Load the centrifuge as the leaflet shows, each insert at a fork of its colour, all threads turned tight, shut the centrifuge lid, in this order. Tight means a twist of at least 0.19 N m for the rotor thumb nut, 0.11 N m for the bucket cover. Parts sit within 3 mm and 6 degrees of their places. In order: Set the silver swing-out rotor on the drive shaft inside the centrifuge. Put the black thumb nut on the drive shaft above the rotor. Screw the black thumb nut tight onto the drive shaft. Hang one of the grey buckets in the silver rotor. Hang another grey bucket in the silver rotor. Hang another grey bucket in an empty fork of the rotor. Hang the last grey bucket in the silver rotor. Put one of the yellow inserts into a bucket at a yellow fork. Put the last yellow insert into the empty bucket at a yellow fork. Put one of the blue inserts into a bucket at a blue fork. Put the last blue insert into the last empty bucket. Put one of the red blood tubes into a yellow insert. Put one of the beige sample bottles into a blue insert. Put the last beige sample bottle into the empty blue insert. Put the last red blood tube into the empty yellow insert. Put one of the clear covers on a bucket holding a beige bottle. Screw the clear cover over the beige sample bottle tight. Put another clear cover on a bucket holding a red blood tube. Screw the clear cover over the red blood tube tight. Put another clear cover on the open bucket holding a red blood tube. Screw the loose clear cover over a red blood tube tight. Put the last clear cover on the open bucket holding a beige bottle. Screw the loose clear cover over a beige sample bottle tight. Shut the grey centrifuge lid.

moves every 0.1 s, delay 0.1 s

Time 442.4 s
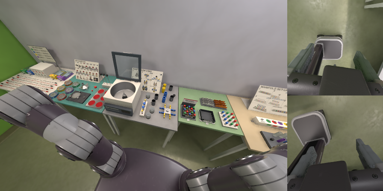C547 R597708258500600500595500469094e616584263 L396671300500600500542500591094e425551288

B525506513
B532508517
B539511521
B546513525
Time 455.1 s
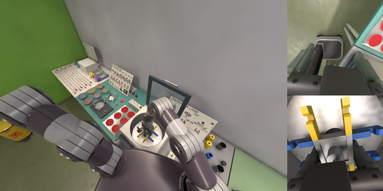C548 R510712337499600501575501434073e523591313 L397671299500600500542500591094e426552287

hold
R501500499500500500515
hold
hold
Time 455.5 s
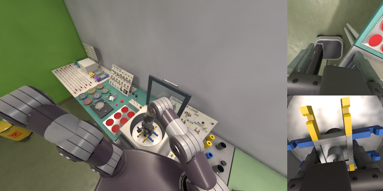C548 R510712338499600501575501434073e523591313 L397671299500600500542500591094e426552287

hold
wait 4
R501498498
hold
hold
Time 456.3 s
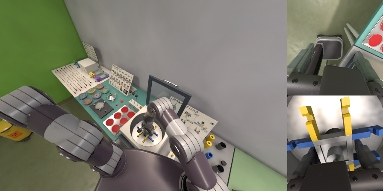C548 R510712337499600501575501434088e523591313 L397671299500600500542500591094e426552287

hold
R501492499
R501482499
R505472497499500499500
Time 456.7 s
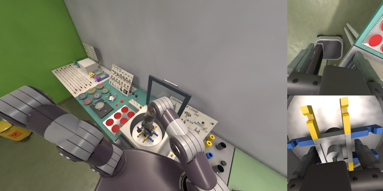C548 R510710337499600501575501434088e523589313 L397671299500600500542500591094e426552287

R510465495
R521462492
R532462488500499500472
R541467485
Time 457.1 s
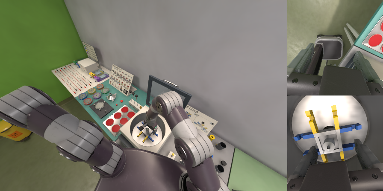C548 R517695335500600500575500434088e527576309 L397671299500600500542500591094e426552287

R546474483
R548482481499499500500
R550488480
R551494480499499499500
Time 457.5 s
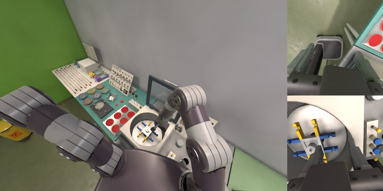C548 R536685328499600501576501435060e541563304 L397671299500600500542500591094e426552287

R552499480499498499500
R552503480
R552505479500499499500
R551507479500498499500
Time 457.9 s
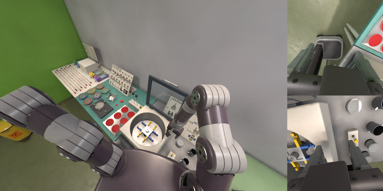C548 R558685320499600500578501437060e556560302 L397671299500600500542500591094e426552287

R551509480
R551511481500499500500
R551512481500499500500
R551512482500498500500
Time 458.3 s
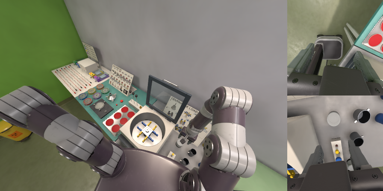C548 R580689312500600500579500439060e574563301 L397671299500600500542500591094e425552287

R551512482
R551512483500499500500
R551513484500498500500
R552513484
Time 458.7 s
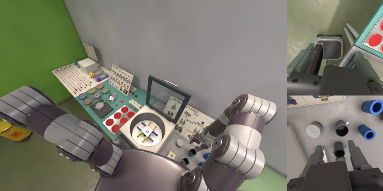C548 R601696303500600500581500441060e593569297 L396671299500600500542500591094e425552287

R552512484501499500500
R552512484501499500500
R552512483
R551514481500499499500
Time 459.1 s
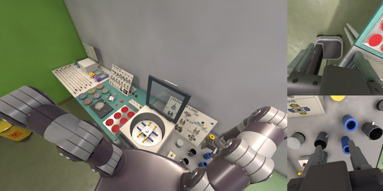C548 R623701296499600500582501442060e610576288 L396671299500600500542500591094e425552287

R550515481500498499500
R549517481500498499500
R548520481
R546525482500498499500
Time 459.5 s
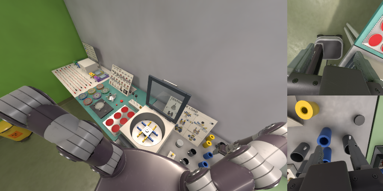C547 R644708288499600500583501444060e621585279 L396671300500600500542500591094e425552287

R543529484
R535534487500498499500
R526536490
R515530493
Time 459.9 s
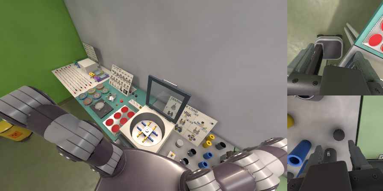C547 R661722282499600500585501447060e629601272 L396671300500600500542500591094e425552287

R506521497
R501511499
hold
hold
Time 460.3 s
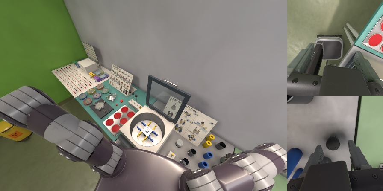C547 R664730281500600500585500447060e631612270 L396671300500600500542500591094e425552287

hold
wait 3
R499500500
hold
hold
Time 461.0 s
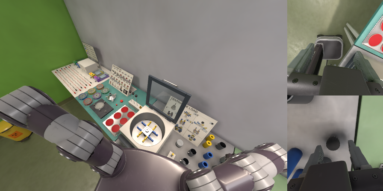C547 R664730281500600500585500447060e631612270 L396671300500600500542500591094e425552287

hold
R499503501
R499508503
R499512504
R499513504
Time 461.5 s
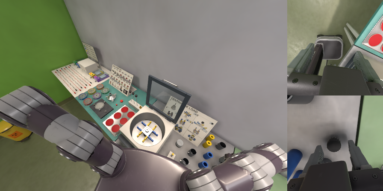C547 R664732282500600500585500447060e631614271 L396671300500600500542500591094e425552287

R499511502
R499509500
hold
hold
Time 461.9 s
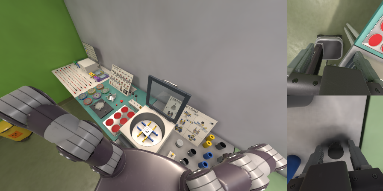C547 R664737283500600500585500447060e630620271 L396671300500600500542500591094e425552287

R500499500499499500460
R500499500499499500460
R500499500500500500460
R500499500500500500490
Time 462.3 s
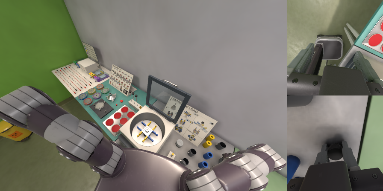C547 R664737283500600499585500447032e630621272 L396671300500600500542500591094e425552287

R499499500500500500490
R499499500500500499490
hold
hold
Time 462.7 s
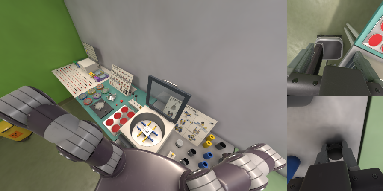C547 R664737283500600499585499447032e630620272 L396671300500600500542500591094e425552287

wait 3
R500491500
R498481500501499500500
R491470504501492501500
R483462508500484501500
